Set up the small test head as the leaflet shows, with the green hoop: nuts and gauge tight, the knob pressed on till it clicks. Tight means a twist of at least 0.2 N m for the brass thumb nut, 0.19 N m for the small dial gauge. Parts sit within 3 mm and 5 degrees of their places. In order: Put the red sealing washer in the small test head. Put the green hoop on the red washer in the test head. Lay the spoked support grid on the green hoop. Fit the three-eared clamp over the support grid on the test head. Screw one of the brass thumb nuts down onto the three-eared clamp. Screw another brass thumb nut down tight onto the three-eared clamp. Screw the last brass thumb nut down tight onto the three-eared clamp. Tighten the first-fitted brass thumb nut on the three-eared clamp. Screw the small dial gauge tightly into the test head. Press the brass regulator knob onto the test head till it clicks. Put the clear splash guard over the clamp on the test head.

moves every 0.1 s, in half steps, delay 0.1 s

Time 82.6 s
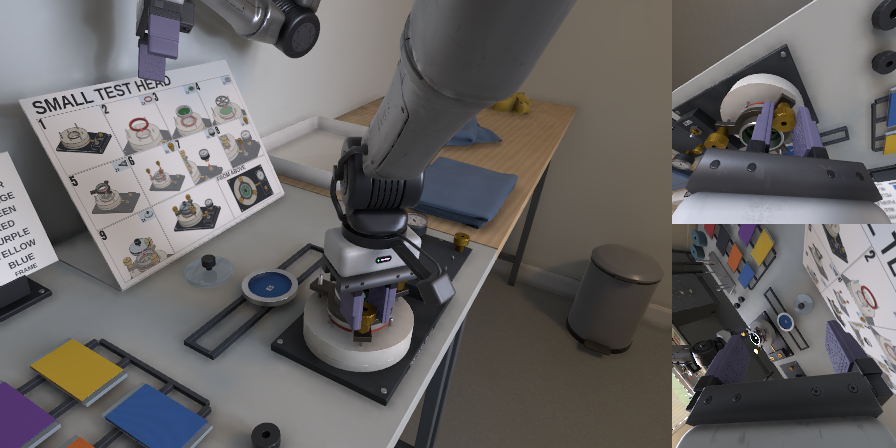C529 R437542432503584446455550574094e477535519 L514595363500600500406500466026e523488310

L499502504500546500500e431496505
L500502503500544500510e417496509
L499502502500530500505
L499502502500514500500e474498505
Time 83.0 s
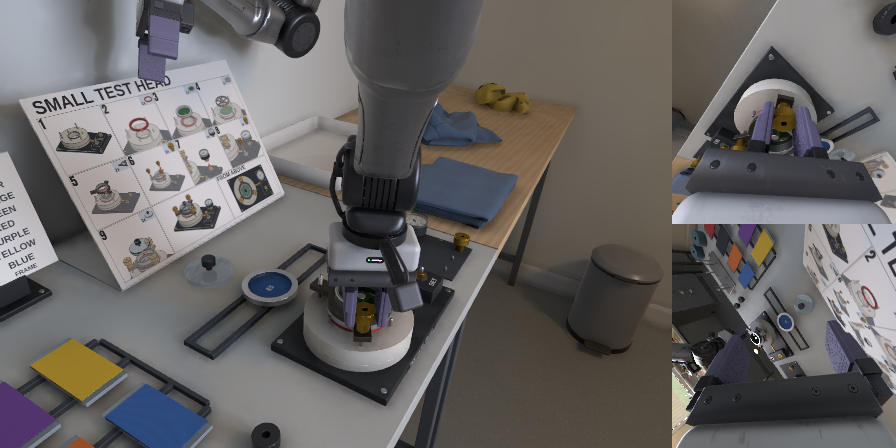C529 R437542432503584446455550574094e478535520 L514595363500600500400500498026e510486311

hold
L499500502500496500500
L502500501500460500500
L502500501500414500500
